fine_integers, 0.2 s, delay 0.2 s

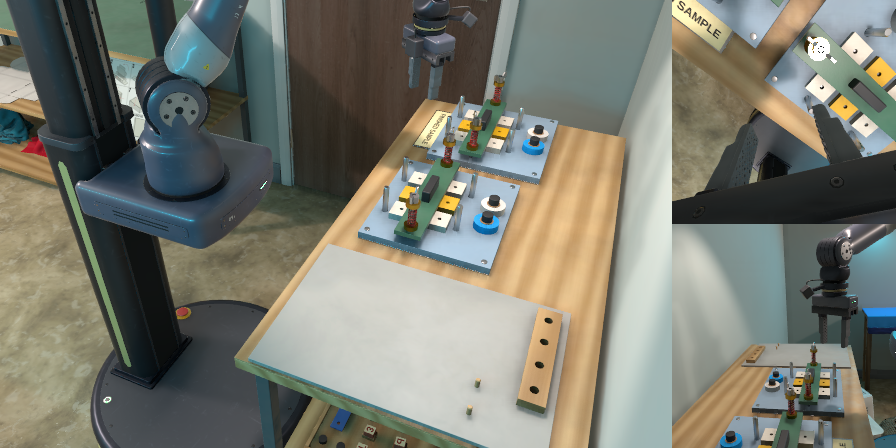R 413 372 996, 0 1 -100, 82 -57 0, 54. Base. Camera 697 -754 1531, -31 72 -62, 92 40 1
41336,37181,99588,-27812,-14490,-69,5351,0,0,0

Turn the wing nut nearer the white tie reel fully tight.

done
